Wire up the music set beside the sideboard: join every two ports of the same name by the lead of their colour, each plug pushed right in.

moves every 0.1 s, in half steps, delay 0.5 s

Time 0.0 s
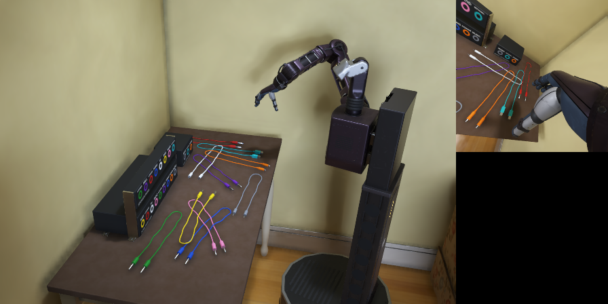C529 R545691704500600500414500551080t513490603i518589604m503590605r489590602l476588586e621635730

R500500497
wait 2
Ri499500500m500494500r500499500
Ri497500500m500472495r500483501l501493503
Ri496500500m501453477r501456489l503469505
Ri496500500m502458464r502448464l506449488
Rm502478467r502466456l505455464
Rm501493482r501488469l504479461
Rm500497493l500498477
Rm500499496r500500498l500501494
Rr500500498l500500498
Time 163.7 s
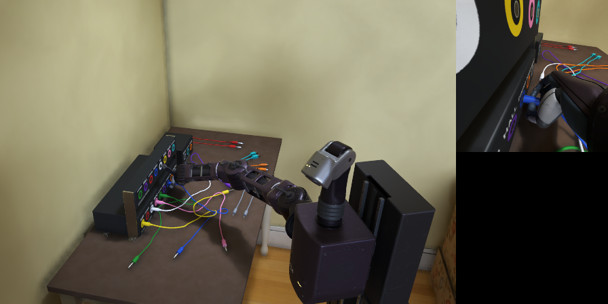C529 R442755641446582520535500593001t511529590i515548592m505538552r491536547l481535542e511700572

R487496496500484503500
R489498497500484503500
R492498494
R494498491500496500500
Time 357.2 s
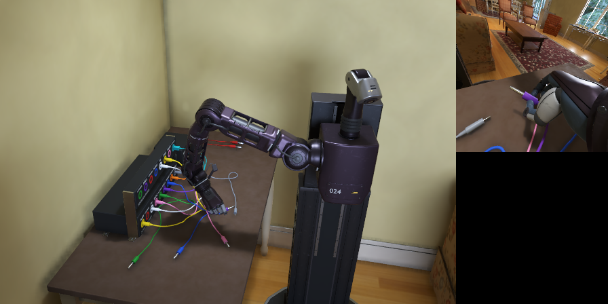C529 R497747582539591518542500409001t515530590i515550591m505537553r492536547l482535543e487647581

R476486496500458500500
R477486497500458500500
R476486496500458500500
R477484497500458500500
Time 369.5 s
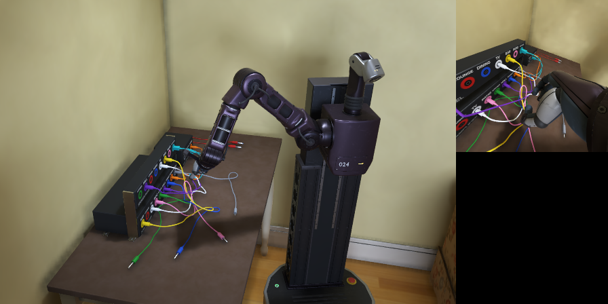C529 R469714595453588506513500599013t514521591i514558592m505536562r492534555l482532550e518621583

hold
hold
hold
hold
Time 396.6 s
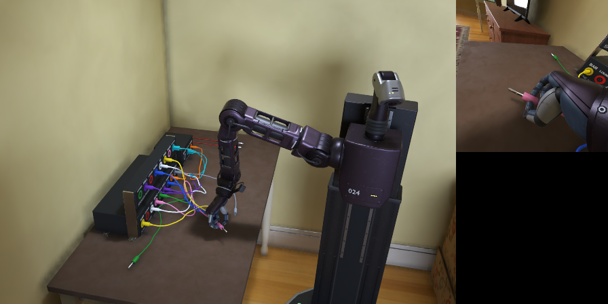C529 R494752566522591464414500449002t515529590i515550591m505538554r491536548l482535543e507648586

R487476544500540497500
R486476545500540497500
R487476547501542496500
R486476545501540496500
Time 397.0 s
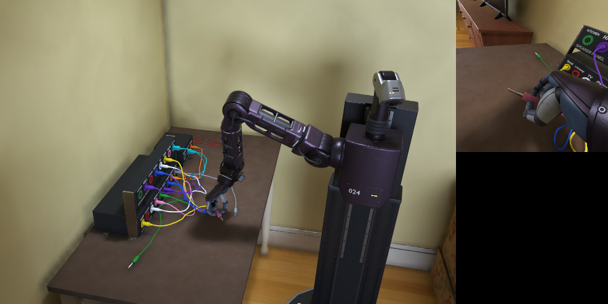C529 R492743574516591461405503468002t515529590i516550591m505538553r491536547l482535543e510641584

R487476544500540497500
R487476544500540497500
R486476545500540497500
R486478545500540497500
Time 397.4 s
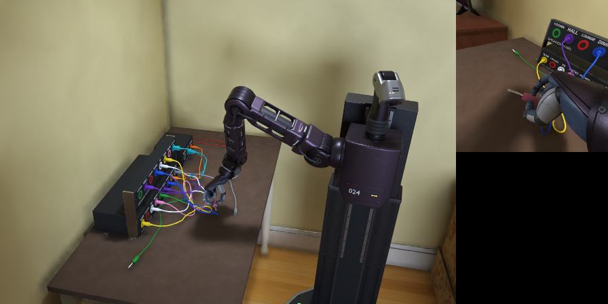C529 R489738582506590457400505495002t515529590i516550591m505538553r491536547l482535543e512637583

R486476545500542497500
R487476544500542497500
R487476544500540497500
R487476544499540496500e509488492
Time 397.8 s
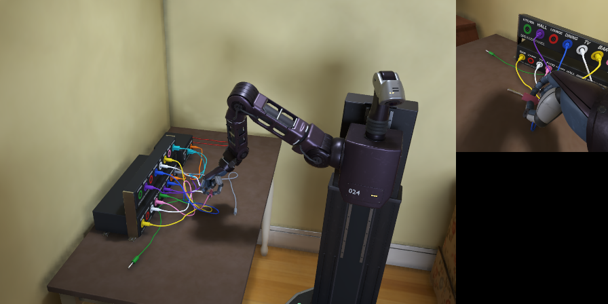C529 R486734592497590457403507522002t515529590i516550591m505538553r491536547l482535543e514633583

R486476545497540497500
R486474545499540499500
R486476545499540499500
R484476544499540499500
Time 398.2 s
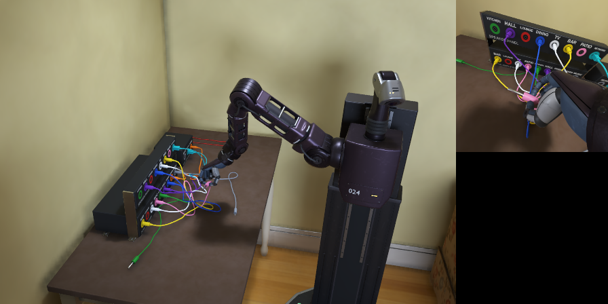C529 R482729601487590459413510548002t515529590i516550591m505538553r491536547l482535543e516629582

R484478544497542497500
R486480542497540497500
R487484544497540497500
R487488544499540499500
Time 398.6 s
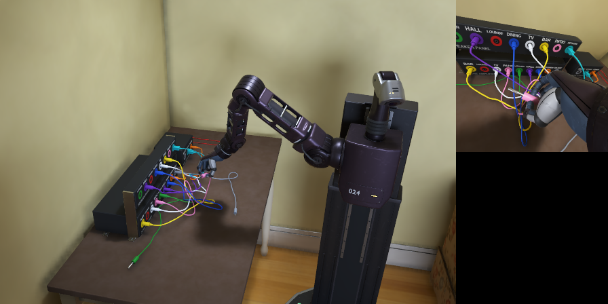C529 R479725610478590462429512569002t515529590i516550591m505538553r491536547l482535543e518626581

R486492545499540499500
R486496542499540499500
R486500542497540500500
R486502542497542500500
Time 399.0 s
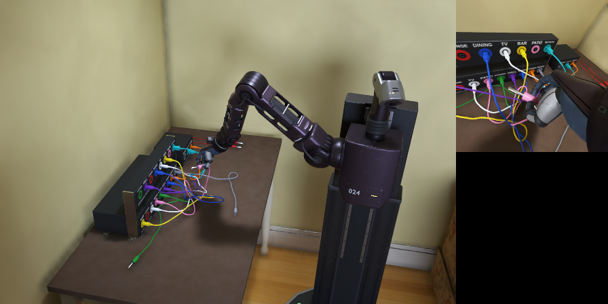C529 R475721619470590467451515586002t515529590i516550591m505538553r491536547l482535543e521624582

R484504544497540500500t502509496i500490495
R483506542497540500500t502508497i500491496
R480510542497538500500t502510496i502490495
R471510539497534500500t502512494i503488493e487534535
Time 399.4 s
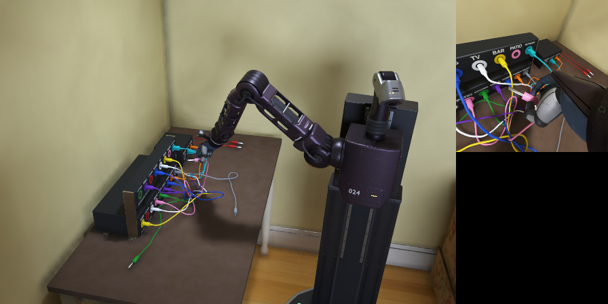C529 R472719628463589475476517596002t515529590i516550591m505538553r491536547l482535543e521624585

R457512534499526501500t502514493i503487492e487540541
R446512528500518500500t502516491i504485490
R446512520t502518490i504484489
R453510512i504483488
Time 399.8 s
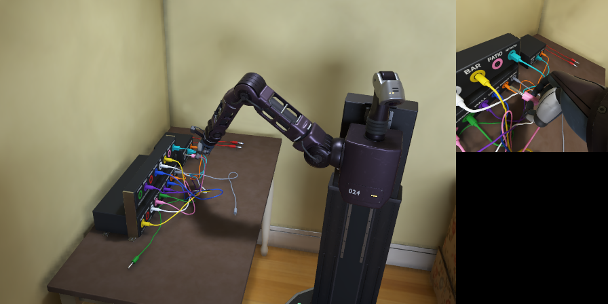C529 R469720637457589483503520598002t516529590i515550591m505538553r491536547l482535543e519628589

R473504504501500501500
hold
Rt501516491i504485489l500500499
Rt500511495i502488493r500500499l500501499
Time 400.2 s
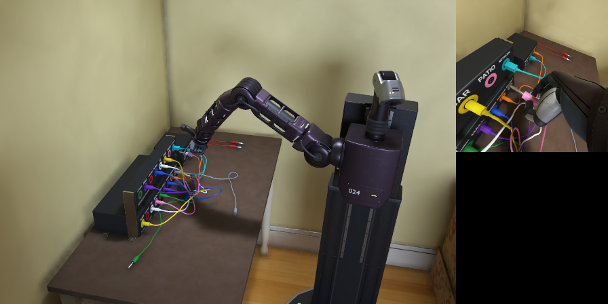C529 R461723645455589490521521595002t516529590i515549591m505538553r491536547l482535543e517635596

R501500499t500507497i502492496
hold
Ri499491495
Ri500492495
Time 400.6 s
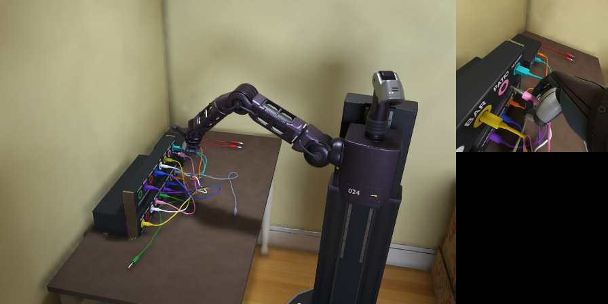C529 R454724647455589491523521595001t516529590i515549591m505538553r491536547l482535543e515640598

hold
hold
R501498499500500497500
R499496499499498493500
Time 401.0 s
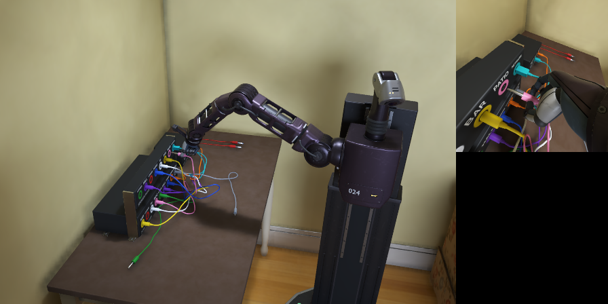C529 R454724647455589491523521595002t515529590i517549591m505538553r491536547l482536542e515640598

R497496500497498491500
R497498500496498490500
R499498499497498489500
R499498499499498490500
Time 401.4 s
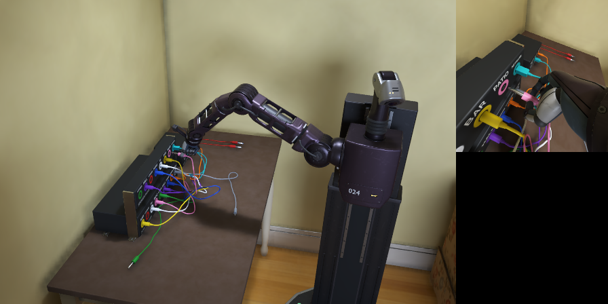C529 R454724647455589491523521595002t515528590i517549591m505538553r491536546l482536542e515640598

R496498499500500492500e501516516
R494498500499500493500
R490498501
R489498503500500500500
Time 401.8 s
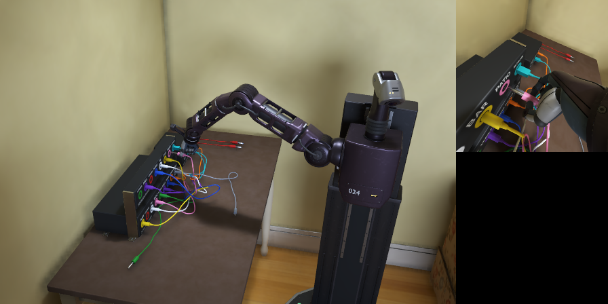C529 R454724647459591489523521595002t515528590i517549591m505538553r491536546l482536542e516641601

R492498500504502510500
R496498499506504520500
R500498497507506527500
R503498497507506527500
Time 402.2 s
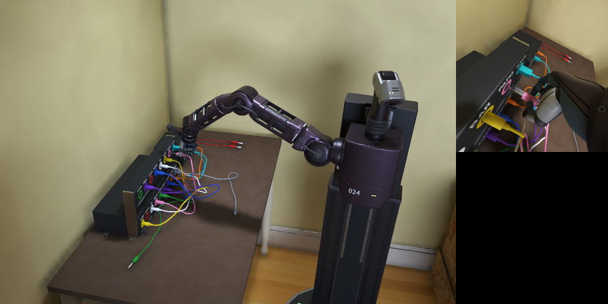C529 R453724647465593488524521595002t515528590i517549591m505538553r491536546l482536542e516644604

R503500497504504518500
hold
R501498499
hold
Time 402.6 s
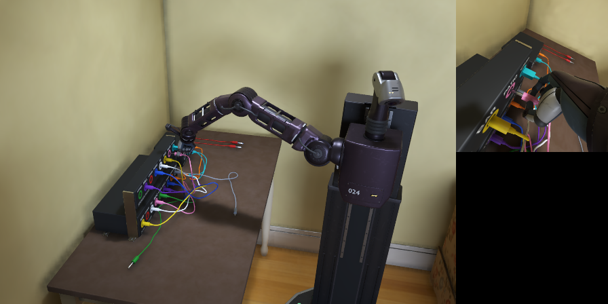C529 R451724648460591490524521595002t515528590i517549591m505538553r491536546l482536542e515644603

hold
hold
hold
hold
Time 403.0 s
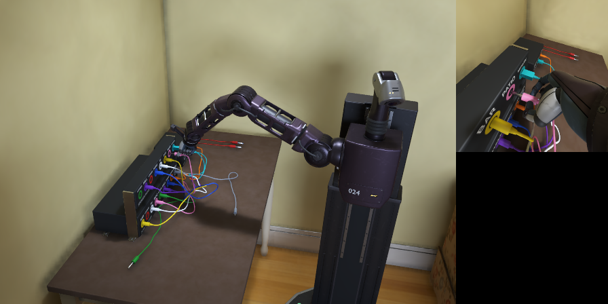C529 R450724648449586494524521595002t515528590i517549591m505538553r491536546l482536542e514642599

R503496497
hold
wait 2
R500496494500502500500t502512494i501489493
R500496492500506500500
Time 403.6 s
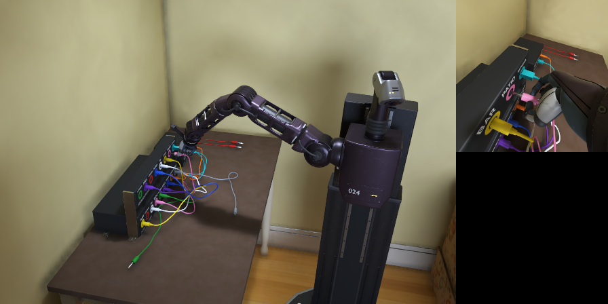C529 R450724648449586494524521595002t515528590i517549591m505538553r491536546l482536542e514642599

R494496494
R487498499t502515492i501486491
R483498500501502501500t502517490i502484488
R483498500501504501500t503520488i503482486
R482496498501506501500t504522486i504480484
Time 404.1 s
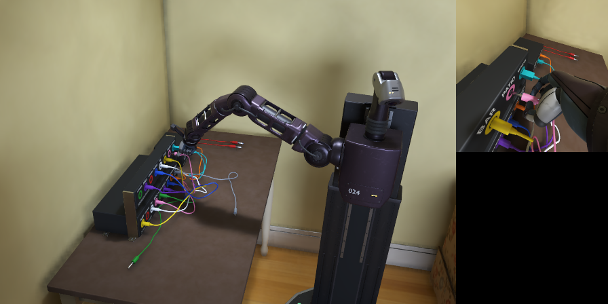C529 R450724648449586494524521595002t515528590i517549591m505538553r491536546l482536542e514642599

R480496500500506500500t506524484i506478483
R479496501500506500500t506524483i506477482
R480496500501506501500
R479496498500506503500
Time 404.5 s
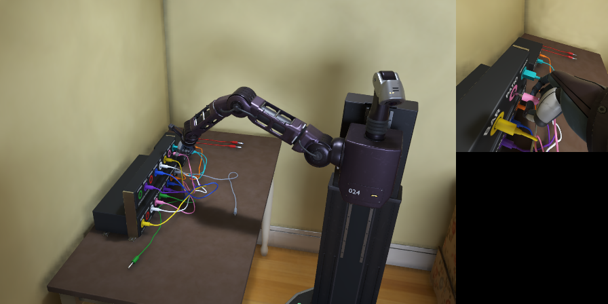C529 R449724648449586495527521594002t515529590i516550591m505538553r491536546l482536542e513643599

R475496500500506503500
R473496501500506503500
R477496500501506501500
R483494497500510500500
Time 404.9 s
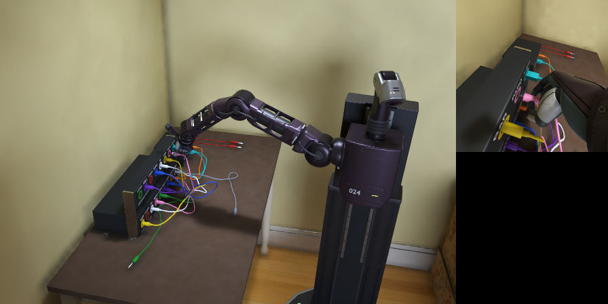C529 R446724648449586498531521593001t513530590i515550591m505538553r491536546l482536542e512646599

R483494497500510500500t507524482i506475481
R483494497501502501500
R484492499501492501500
R486494500501486501500
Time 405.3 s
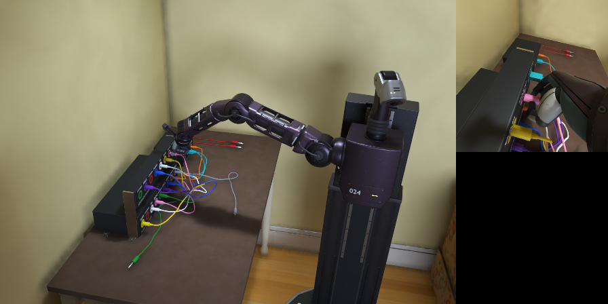C529 R444724649449586500535521591001t512530589i515550591m505538553r491536546l482536542e511650599

R487496501500484503500
R492496500500490503500
R494496497501498501500
R494496494
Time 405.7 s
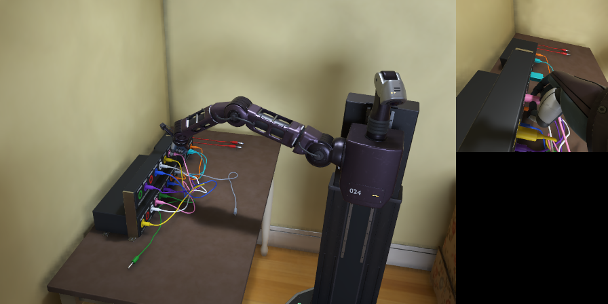C529 R443724649449586503540521589000t510531589i515551592m505538553r491536547l482536542e510652599

hold
hold
hold
hold
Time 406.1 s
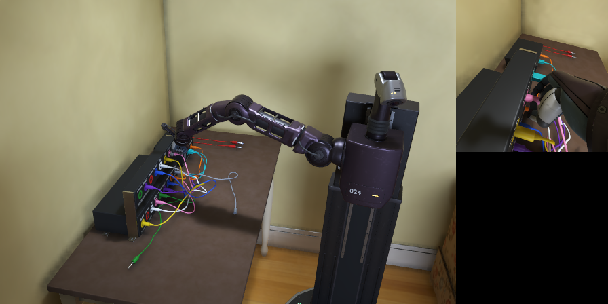C529 R443724649449586498533521592000t510532589i515551592m505538553r491536546l482536542e511651600

R500496497t508521485i506477483m500500501r500500501l500499501
R506496497t506510494i503487492m500499504r500499503l501499503
R507496496t504496500i500502498m500499507r500498507l501498505
Rt503490502i499507500m500501506r500499504
Rt503489502i499508500m500500505
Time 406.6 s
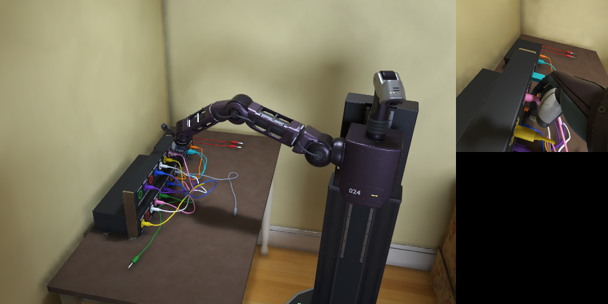C529 R443724649449586500534521592000t510532589i515551592m505538553r491536546l482536542e511650600

R506494497i499507500r500500502l500500501
R510478496t500498500i500502500m500499503l500500501
R520462494m500500501l500500501
R547454488507500496500i500498500r500500502l500500501
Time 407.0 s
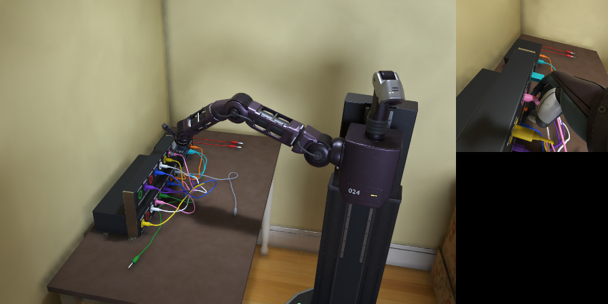C529 R443724649448586499533521592003t513529589i515552591m505537558r492535551l482534546e511649599

R574458481514500494500l500500501
R595470474521500490500l500500501
R599482472523500489500r500499501e496458394
R585492478521500490500e489484401
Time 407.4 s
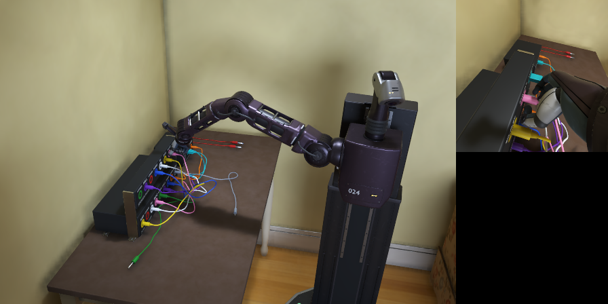C529 R444721648448586499533521592015t514520591i514559591m505536562r492535554l482533548e512647599

R562496483516500493500e491498425
R534498492e495502466
R514498497503500497500
hold
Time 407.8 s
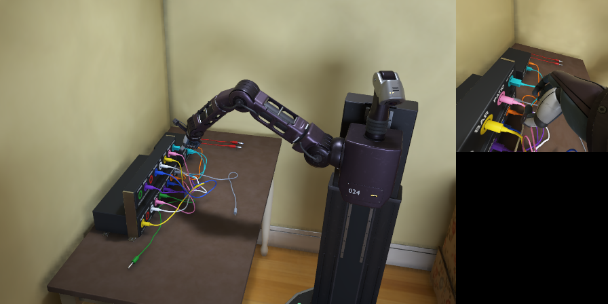C529 R459714645452587508534510594014t514521591i514558591m505537562r492534555l482533549e515634590

hold
R501500499
hold
hold
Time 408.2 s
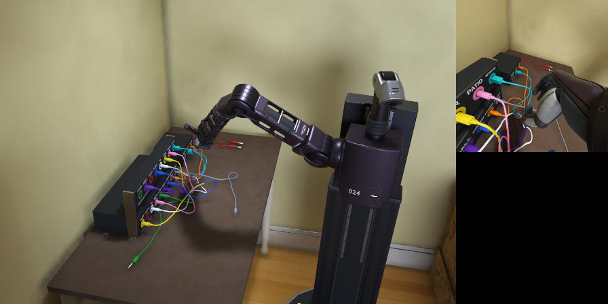C529 R469714643455588516534500594013t514521591i514558591m505537562r492534556l482533549e514632574

R501500499
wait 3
B501500497
B505502489
B510506477
B516509464
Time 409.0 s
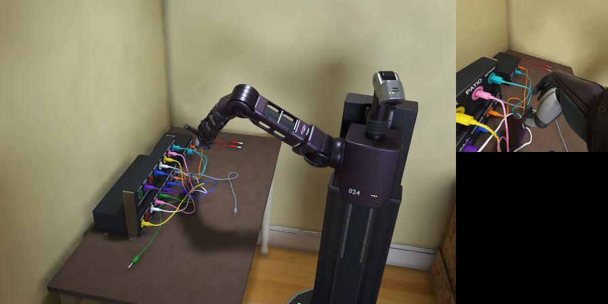C529 R469714643456588516534500594013t514521591i514558591m505537562r492534556l482533549e513632574

B521511453
B526513443
B530515435
B534516427
B535516423
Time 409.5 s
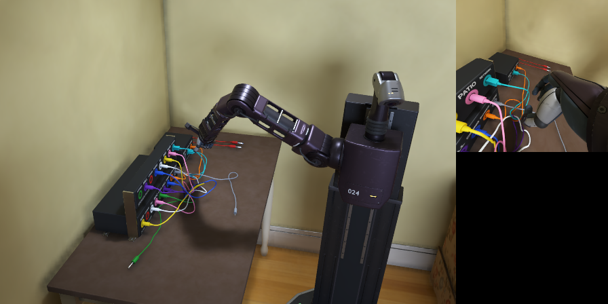C529 R472714646457588517537500593013t514521591i514558591m505537562r492534556l482533549e514632575

B537517419
B537517419
B537517420
B535517424
